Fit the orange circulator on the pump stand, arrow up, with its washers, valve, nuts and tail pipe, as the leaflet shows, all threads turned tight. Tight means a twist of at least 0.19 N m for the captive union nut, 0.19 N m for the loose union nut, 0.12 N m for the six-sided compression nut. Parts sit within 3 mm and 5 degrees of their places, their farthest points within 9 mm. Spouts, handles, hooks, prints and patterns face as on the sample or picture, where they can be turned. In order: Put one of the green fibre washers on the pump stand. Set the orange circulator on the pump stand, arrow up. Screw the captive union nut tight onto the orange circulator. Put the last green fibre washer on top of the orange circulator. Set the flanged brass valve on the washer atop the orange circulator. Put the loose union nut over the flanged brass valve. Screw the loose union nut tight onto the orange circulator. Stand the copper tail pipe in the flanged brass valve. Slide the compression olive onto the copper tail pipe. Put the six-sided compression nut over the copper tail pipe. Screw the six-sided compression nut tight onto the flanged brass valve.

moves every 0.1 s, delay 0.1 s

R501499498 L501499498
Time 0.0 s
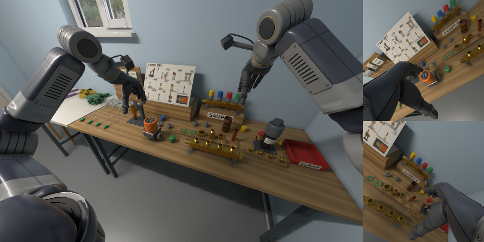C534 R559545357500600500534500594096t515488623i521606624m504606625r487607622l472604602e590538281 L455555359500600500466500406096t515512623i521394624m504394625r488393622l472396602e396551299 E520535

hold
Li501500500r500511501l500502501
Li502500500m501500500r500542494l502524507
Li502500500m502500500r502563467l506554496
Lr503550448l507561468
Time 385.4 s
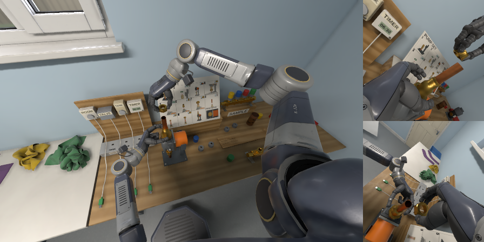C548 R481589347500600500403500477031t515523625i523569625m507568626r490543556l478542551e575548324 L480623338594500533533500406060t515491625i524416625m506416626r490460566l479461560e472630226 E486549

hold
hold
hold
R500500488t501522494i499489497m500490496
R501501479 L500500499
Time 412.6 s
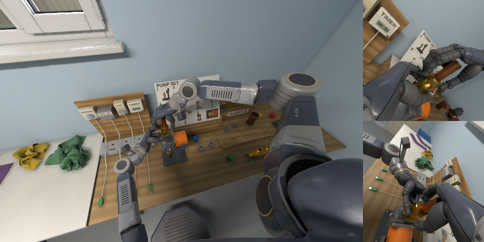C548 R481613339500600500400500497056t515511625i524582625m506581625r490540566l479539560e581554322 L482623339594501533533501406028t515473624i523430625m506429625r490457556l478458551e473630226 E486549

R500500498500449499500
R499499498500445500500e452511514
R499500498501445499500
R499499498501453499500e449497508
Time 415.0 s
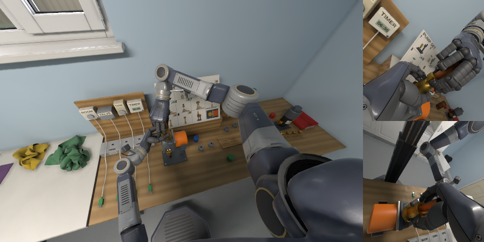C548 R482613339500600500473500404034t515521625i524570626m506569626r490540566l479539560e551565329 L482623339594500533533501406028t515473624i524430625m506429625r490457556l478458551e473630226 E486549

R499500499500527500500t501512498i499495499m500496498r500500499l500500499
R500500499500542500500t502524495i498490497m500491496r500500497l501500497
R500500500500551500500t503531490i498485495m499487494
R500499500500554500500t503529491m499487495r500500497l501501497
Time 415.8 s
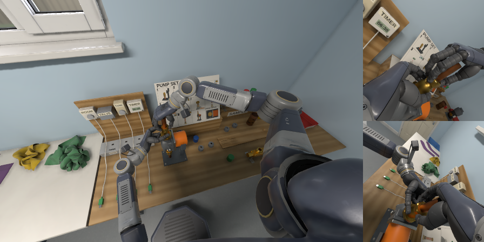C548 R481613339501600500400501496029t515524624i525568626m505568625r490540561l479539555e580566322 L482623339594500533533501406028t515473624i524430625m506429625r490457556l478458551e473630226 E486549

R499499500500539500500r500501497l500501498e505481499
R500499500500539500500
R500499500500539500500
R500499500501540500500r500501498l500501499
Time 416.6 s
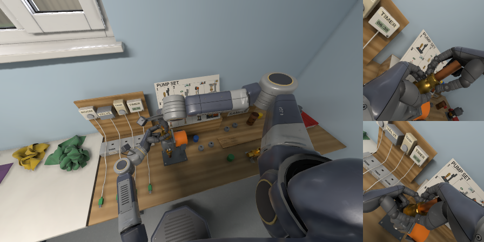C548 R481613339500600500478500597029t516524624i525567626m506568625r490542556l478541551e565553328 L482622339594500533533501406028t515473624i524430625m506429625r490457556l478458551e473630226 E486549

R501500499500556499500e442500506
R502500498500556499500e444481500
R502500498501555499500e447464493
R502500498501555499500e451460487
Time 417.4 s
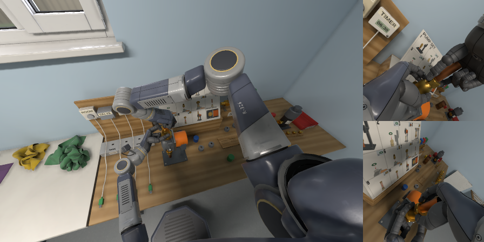C548 R482613339501600501594499534029t516524624i525567626m506568625r489542556l478542551e529538323 L482623339594500533533501406028t515474624i524430625m506430625r490457556l478458551e474629226 E486549

hold
hold
Rt501520495i497490497m500489497
Rt500506499i499497499m500497499
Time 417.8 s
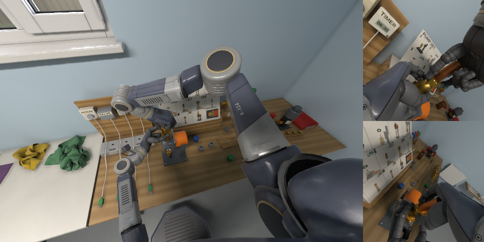C548 R482613339501600501596499527029t516524624i525567626m506568625r489542556l478542551e527537322 L482623339594500533533501406028t515474624i524430625m506430625r490457556l478458551e474629226 E486549

Rt500499500i500501500m500501500
Rt500498500i500502500m500502500
Rt500497500i500503500m500503500
Rt499497500i500505500m500504500
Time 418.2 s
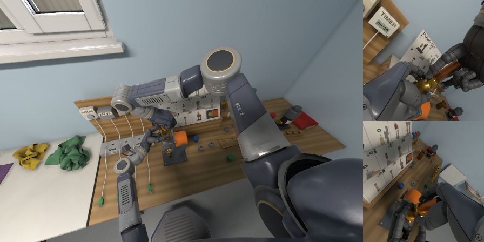C548 R482613339501600500596499527034t516521625i525570626m506570626r489542556l478542551e527537322 L482623339594500533533501406028t515473624i524430625m506429625r490457556l478458551e474629226 E486549

Rt499489499i500514499m500512499r501498503l500500503
Ri499511499r500498506l501498505
Rt500494500m500507500r500499505l501497505
Rt500499500i499501500r500500503l501498504
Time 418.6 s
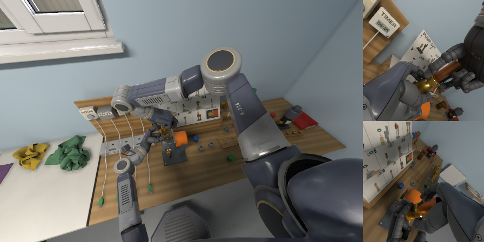C548 R482613339501600500596499527057t515510624i524583625m506581625r490540561l478540555e527537322 L482623339594500533533501406028t515473624i524430625m506429625r490457556l478458551e473629226 E486549

Rr500500502l500500503
R500499499500499500500t500501500r500500502l500500502
R500499499500496500500i500499500r500500502l500500502
R500499499500488500500r500500502 Lt505470489i498515496
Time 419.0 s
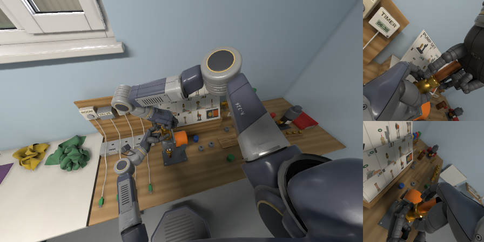C548 R482613339501600500596499529056t515511624i524582625m506582625r490541563l478539558e527537322 L482623339594500533533500406028t515473624i524430625m506429625r490457556l478458551e473629226 E486549

R500500499500477500500r500500502e508489499
R499500499500462500500r500500502
R500500499500451500500
R500500499499446500500e540495506
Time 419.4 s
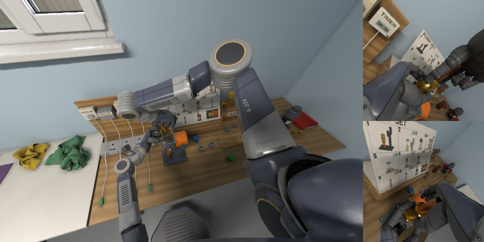C548 R482613339501600500574499568055t515511624i524582625m506582625r490540566l478539559e531533322 L482623339594500533533501406028t515473624i524430625m506430625r490457556l478458551e474629226 E486549

R500499499500445500500e549505508
R499499499500445501500
R499499498500445500500e559512502
R499499498500446500500
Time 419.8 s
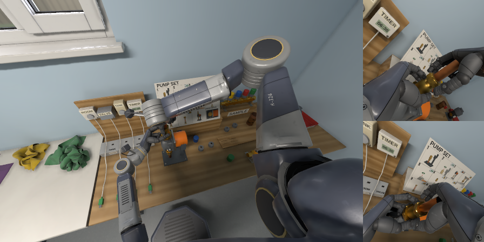C548 R482613339501600500488500599055t515511624i524582625m506582625r490540566l478539559e557534325 L482623339594500533533501406028t515473624i524430625m506430625r490457556l478458551e473629226 E486549

R499500499500448500500e553507492
R499499499500455501500
R500500499499462500500
R500500499499466500500e520507494
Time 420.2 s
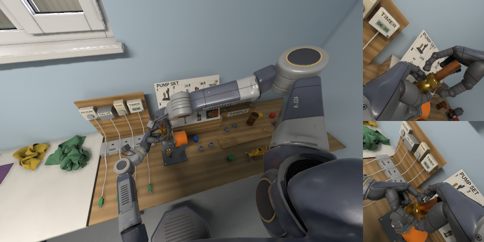C548 R481613339501600500431500573055t515511624i524582625m506582625r490540566l478539559e573536322 L482623339594501533533501406028t515473624i524430625m506430625r490457556l478458551e473629226 E486549

R499499499500467501500
R499499499500468501500
R499500499500468500500e509524502
R499500499501467500500
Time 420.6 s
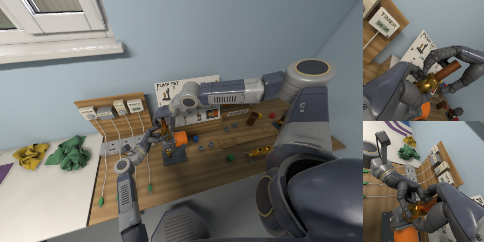C548 R481613339500600500405500531055t515511624i524582625m506582625r490540566l478539559e581542320 L482623339594500533533501406028t515473624i524430625m506430625r490457556l478458551e473629226 E486549

R499500498500464500500
R500500498500461499500e487535509
R500500498501456499500
R499500498500449500500e464520513
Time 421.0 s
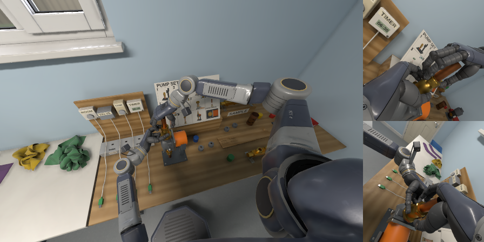C548 R482613339501600500403501476055t515511624i524582625m506582625r490540566l478539559e579556323 L482622339594501533533501406028t515473624i524430625m506430625r490457556l478458551e473629226 E486549

R499500498500445500500
R499500498500445500500e446502512
R500500498500452499500
R500498499501464499500
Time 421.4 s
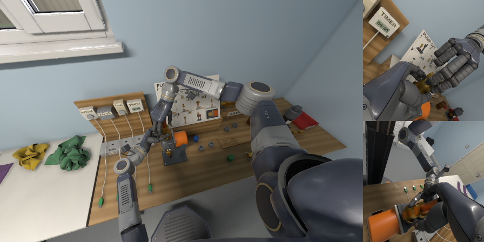C548 R482613339500600499450499413055t515511624i524582625m506582625r490540566l478539559e561562328 L482622339594500533533501406028t516473624i524430625m506430625r490457556l478458551e473629226 E486549

R500499498501479500500
R501500498501492500500
R501500499501498499500
Lt503470489m500515495
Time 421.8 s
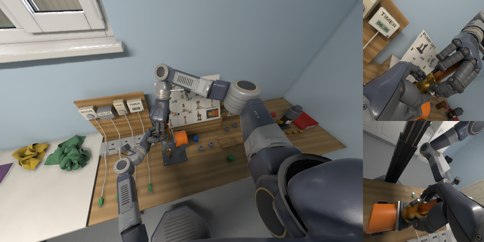C548 R482612339500600500476500403055t515511624i524582625m506582625r490540566l478539559e551561329 L482622339594500533533501406028t515473624i524430625m506430625r490457556l478458551e473629226 E486549

hold
hold
Re497507500
Re498513499
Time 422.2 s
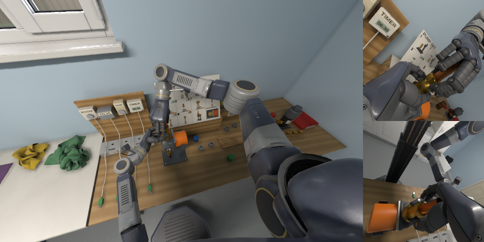C548 R482613339500600500476501403055t515511624i524582625m506582625r490540566l478539559e550561329 L482622339594500533533501406028t515473624i524430625m506429625r490457556l478458551e473630226 E486549

Rt500505500i500495500m500495500
hold
R500499499500500500500t500505500i500495500m500495500
Rt500504500i500495500m500495500
